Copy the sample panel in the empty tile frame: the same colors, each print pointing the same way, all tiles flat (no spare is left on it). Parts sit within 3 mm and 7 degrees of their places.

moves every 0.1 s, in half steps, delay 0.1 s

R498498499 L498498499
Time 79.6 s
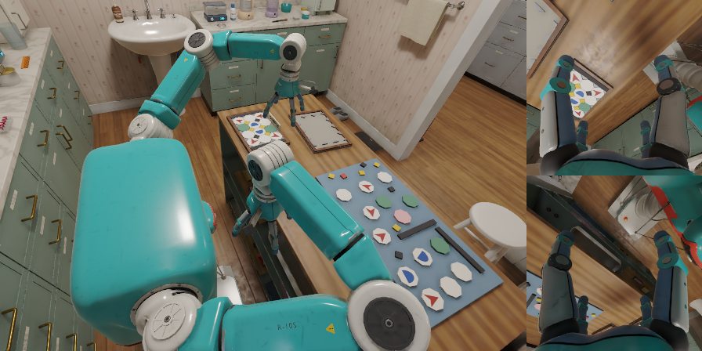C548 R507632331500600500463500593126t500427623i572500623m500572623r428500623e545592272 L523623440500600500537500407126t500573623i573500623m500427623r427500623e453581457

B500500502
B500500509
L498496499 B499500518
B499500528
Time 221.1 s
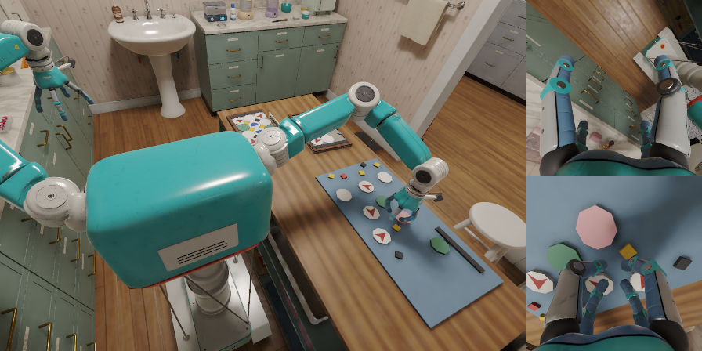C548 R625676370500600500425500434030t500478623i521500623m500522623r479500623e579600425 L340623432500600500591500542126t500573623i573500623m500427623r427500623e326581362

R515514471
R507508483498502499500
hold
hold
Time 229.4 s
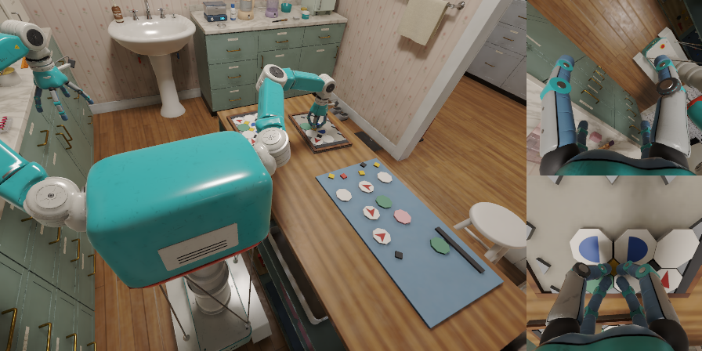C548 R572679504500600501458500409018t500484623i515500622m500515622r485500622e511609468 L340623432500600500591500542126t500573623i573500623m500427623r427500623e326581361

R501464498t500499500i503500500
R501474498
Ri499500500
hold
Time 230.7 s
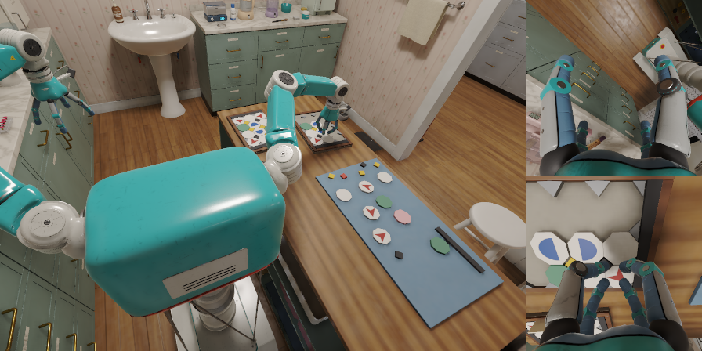C548 R581674484500600500457500410025t500481623i518500623m500519623r481500623e519606450 L349623413501600499591500542126t500573623i573500623m500427623r427500623e334581345

B437499500
B439499499
B442499499
B448499498
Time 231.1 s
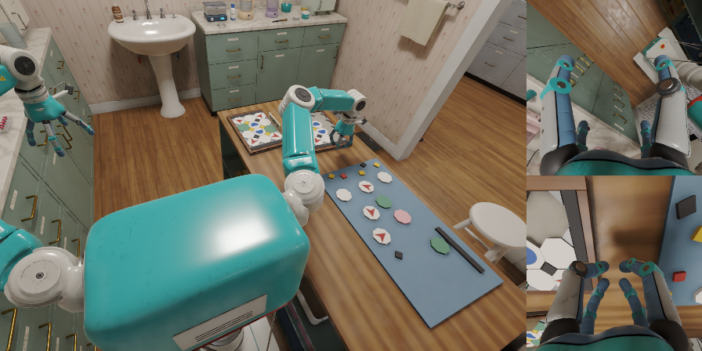C548 R593674459499600501457500410025t500481623i518500623m500519623r481500623e530606426 L361623389500600500591500542126t500573623i573500623m500427623r427500623e345581321

B458499498
B469499498
R499500504 B480499497
hold
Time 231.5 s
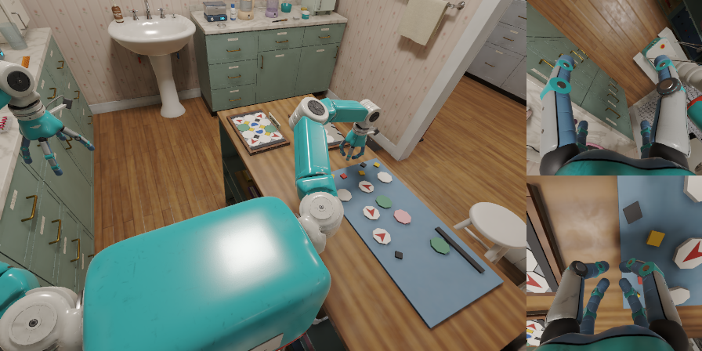C548 R600674444499600501457500410025t500481623i518500623m500519623r481500623e538606409 L367623374500600500591500542126t500573623i573500623m500427623r427500623e353581304

hold
hold
hold
hold
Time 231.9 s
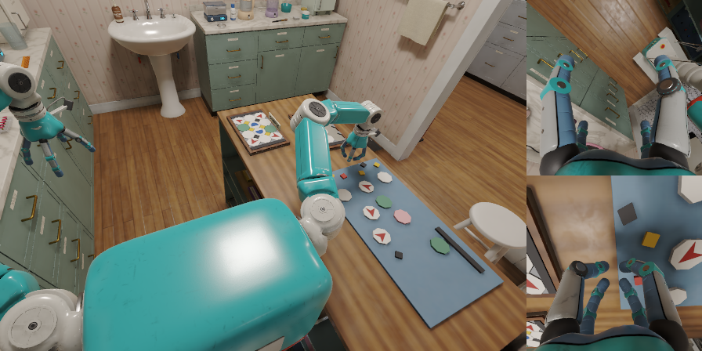C548 R600674443500600500457500410025t500481623i518500623m500519623r481500623e539606407 L368623374500600499591500541126t500573623i573500623m500427623r427500623e354581303

hold
hold
hold
hold
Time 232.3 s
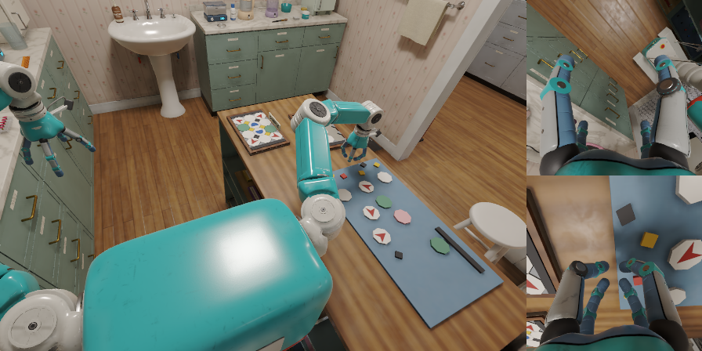C548 R601674443500600501457500410025t500481623i518500623m500519623r481500623e539606407 L368623374500600500591500541126t500573623i573500623m500427623r427500623e354581303

hold
R513492485500510500500t500496500i505500500m500504500r496500500 B500500500
R527488466500520500500
R541490445500526500500
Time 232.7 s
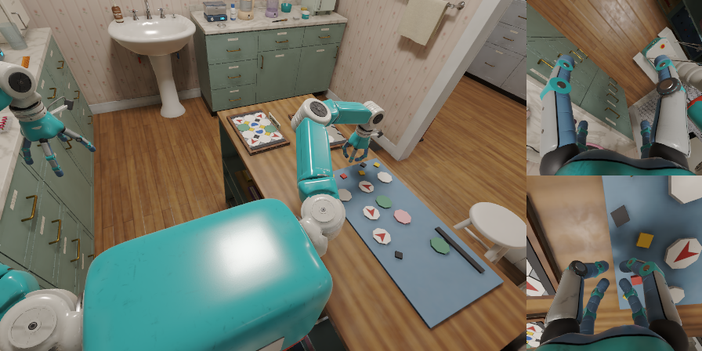C548 R603673441500600500452500412027t500479623i520500623m500520623r480500623e539606407 L368623374500600499591500541126t500573623i573500623m500427623r427500623e354581303

R553494434500530500500
R559496426500532500500
R563498421500532500500
R564498419500532500500
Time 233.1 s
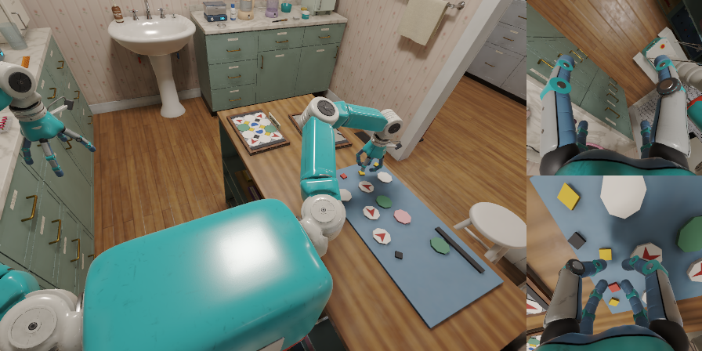C548 R614672426500600501433500425032t500477623i523500623m500523623r477500623e545604406 L368623374500600500591500541126t500573623i573500623m500427623r427500623e354581303

R563498421498532499500
R563496421498532499500
R563496421500532500500
R563498421500532500500
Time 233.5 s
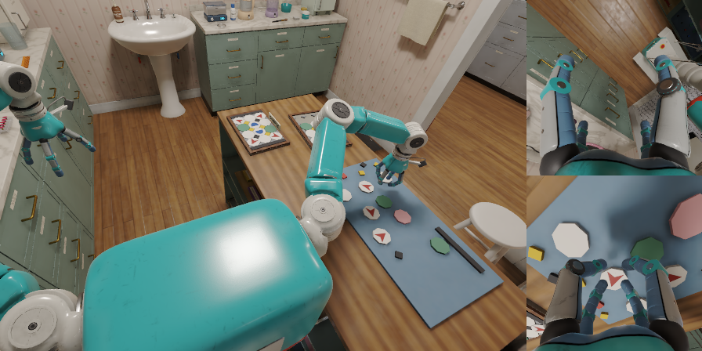C548 R628672408500600500417500444032t500477623i523500623m500523623r477500623e555604405 L368623374500600500591500541126t500573623i573500623m500427623r427500623e354581303

R564498419500532500500
R564498419500532500500
R563498421500532500500
R563498421498532499500
